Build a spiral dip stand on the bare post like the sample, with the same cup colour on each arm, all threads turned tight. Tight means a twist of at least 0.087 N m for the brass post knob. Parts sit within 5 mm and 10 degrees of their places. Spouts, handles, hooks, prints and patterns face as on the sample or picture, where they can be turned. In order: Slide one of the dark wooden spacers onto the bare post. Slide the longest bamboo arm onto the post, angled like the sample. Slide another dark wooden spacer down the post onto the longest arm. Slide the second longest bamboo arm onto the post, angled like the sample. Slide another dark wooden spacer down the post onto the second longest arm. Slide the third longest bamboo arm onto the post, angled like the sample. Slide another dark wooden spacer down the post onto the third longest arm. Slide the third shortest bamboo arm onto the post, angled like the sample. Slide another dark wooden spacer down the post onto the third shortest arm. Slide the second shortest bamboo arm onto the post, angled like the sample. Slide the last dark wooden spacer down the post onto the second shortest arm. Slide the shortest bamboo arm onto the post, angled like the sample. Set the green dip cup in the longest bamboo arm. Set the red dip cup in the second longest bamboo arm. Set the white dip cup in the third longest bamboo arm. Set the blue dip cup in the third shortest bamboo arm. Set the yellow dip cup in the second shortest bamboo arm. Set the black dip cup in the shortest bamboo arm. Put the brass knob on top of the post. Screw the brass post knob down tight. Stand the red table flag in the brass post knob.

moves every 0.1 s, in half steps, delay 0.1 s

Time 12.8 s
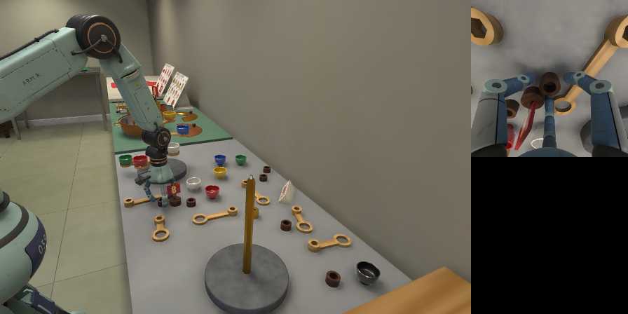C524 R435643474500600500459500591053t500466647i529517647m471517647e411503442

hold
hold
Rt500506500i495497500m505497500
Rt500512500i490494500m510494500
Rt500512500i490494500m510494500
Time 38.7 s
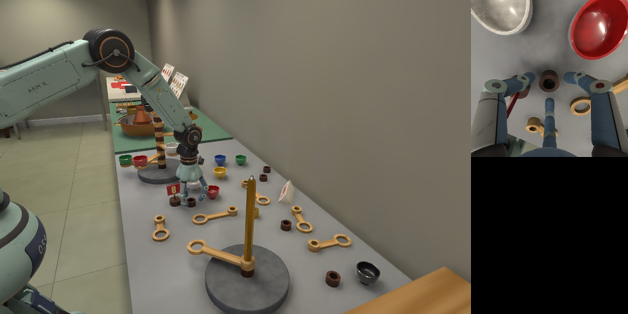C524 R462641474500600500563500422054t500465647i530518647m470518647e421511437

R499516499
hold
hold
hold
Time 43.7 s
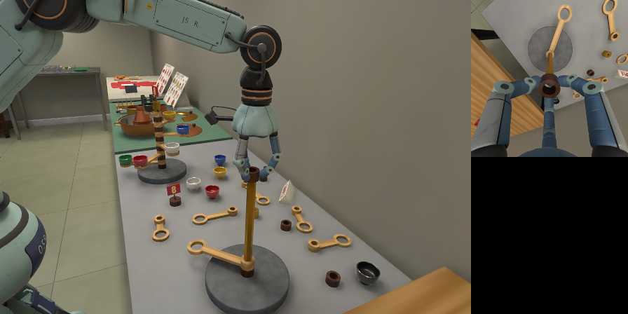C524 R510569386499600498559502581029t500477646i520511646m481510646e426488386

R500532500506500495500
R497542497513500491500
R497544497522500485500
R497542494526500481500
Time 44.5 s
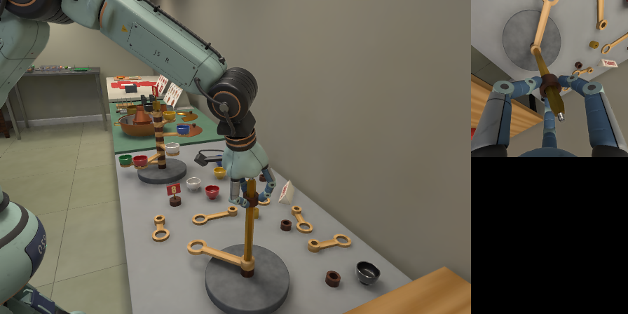C524 R510585386519595526555468577029t500479645i520513647m480511647e423484380

R499562496526500481500t500508498i487487492m512490493
R499576496520500484500t500508498i486486491m513489492
R500586497513500491500i487485491
R501592499t500506499m514489491
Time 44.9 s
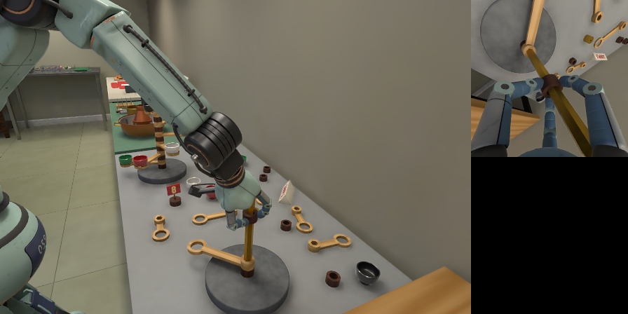C524 R510598385530587540551450570029t500482643i520515648m480513647e425487375

R501594501
R503592503
R501582501t500504500i483487490m512491493
R500570503
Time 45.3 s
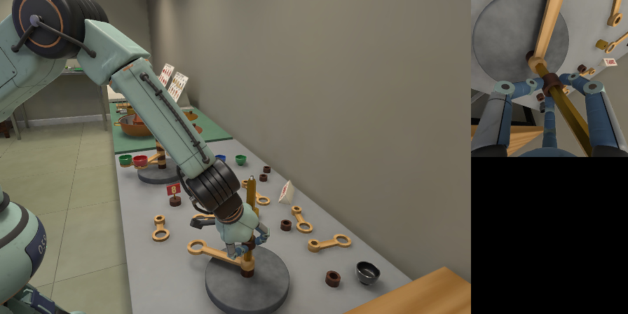C524 R510617385530586541551449570028t500482643i524513648m482511646e433498373

R500550503
R500530503
R500514503
R500508503t500503501i481488490
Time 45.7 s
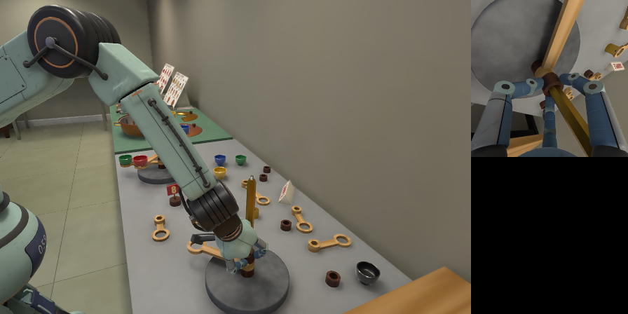C524 R510626385530586541551449570028t500482643i524513648m482512646e437505372

hold
hold
R501500501500500500500t501501501m513491493
hold
R501502501t501501501i480488489
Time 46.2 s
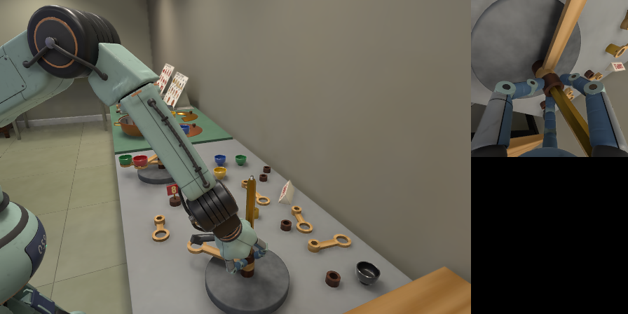C524 R510626385530586541551449570028t500483643i524514648m482512646e437505372

hold
R500500500500500500500
Rt501501501m513492493
hold
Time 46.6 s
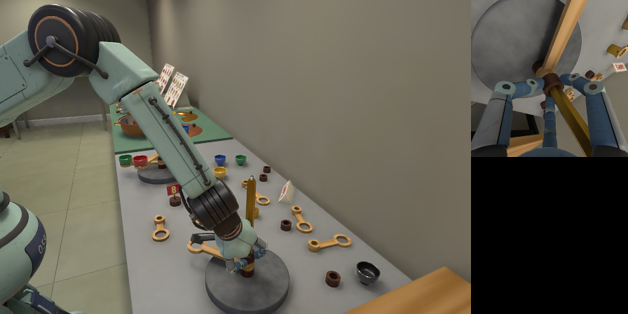C524 R510626385530587539551451571028t500482643i524514648m482512646e437505372

Rt501501501i479489489m514493493
Ri485492493m510495496
R501504501504500499500t500500501i495497498m503498499
R503506503507500499500t500498500i501500500m499500500
Rt500496501i503501500m497501500
R500502503t500493501i504502499m495502499
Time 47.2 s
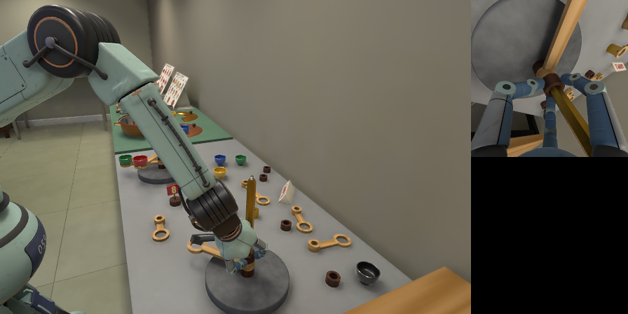C524 R509626384530586540551450570030t500483643i525515648m481514647e437505372

R495492494t500483504i507503499m490504500
R485480481t500479504i505502498
R477466467501502499500t500486503i502501499
R464460462499504499500t500496501
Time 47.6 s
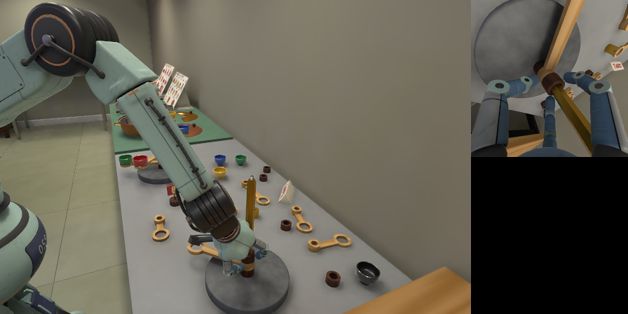C524 R508624383530586541551449569050t500469646i531518647m473517646e436503371

R440466468493502501500t500501500
R424478481484492501500t500502500i499499500m499500500
R431488496473468495500
R447494511466444490500
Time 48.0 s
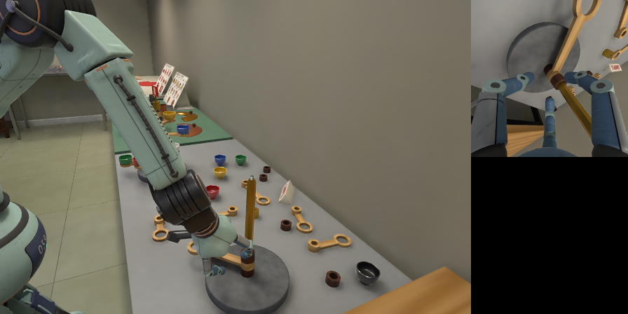C524 R496618376531588537550452572054t500465646i531518647m471518646e429492369

R467496520466432488500
R479496522471430486500
R485498525472428488500
R491496525473428489500
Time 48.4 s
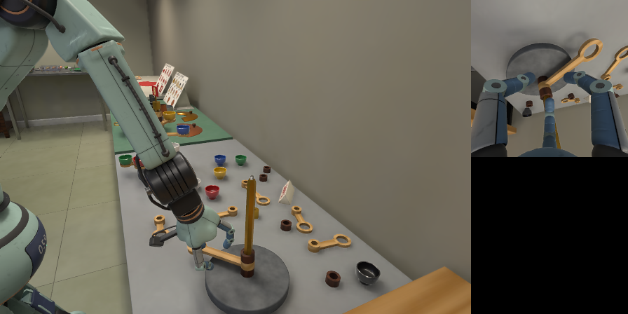C524 R488617379524593529507469595053t500465646i530517647m470518646e425487374

R493498528476428489500
R492500529478428491500
R493500534478426491500
R494502541479426492500
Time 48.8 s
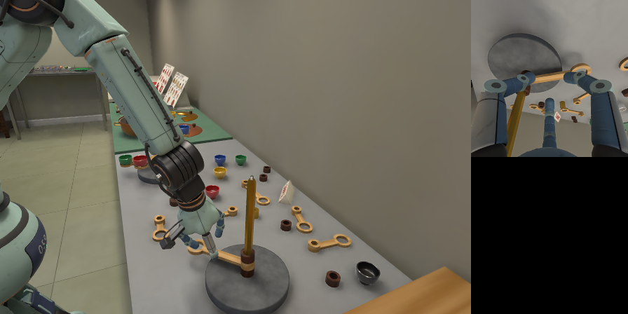C524 R486616385518596523454488588053t500465646i530517647m470518646e424486379

R495506556480428497500
R498510574480432499500
R501512592480446502500
R504514606481462506500
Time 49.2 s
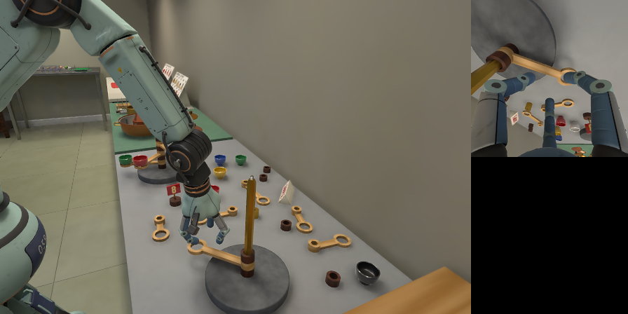C524 R485617396511598516414501552053t500465646i530517647m470518646e425487388

R508514611486480508500
R509514606487494509500
R507512592490502507500
R505510575493506504500
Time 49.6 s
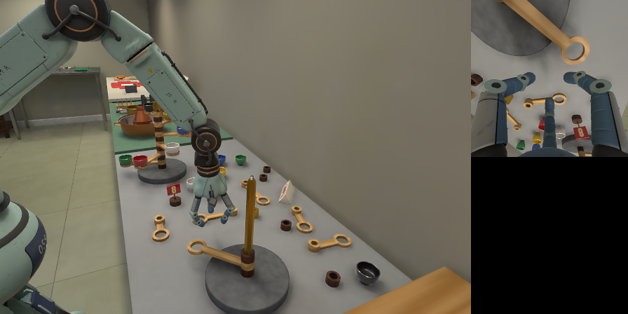C524 R486620419503600505406501535053t500465646i530517647m470518646e428493403

R503506550496508504500
R502502528497506503500
R501502513
hold
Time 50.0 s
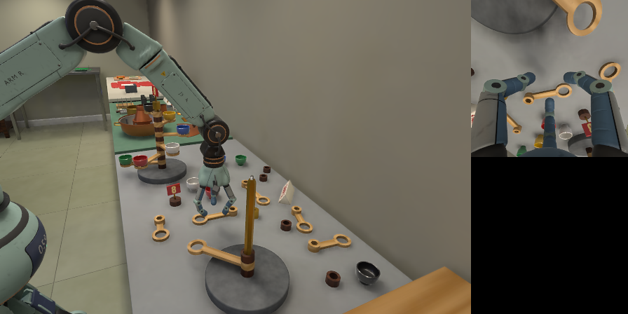C524 R487622431500600500408500539053t500465646i530517647m470518646e429498410

hold
hold
B504500500
B514502500
B528503500
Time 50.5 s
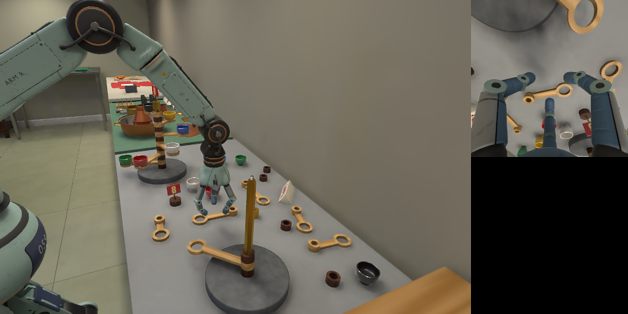C524 R487622431500600500408500539053t500465646i530517647m470518646e429498411

B541505500
B551506501
B558506501
B560506500
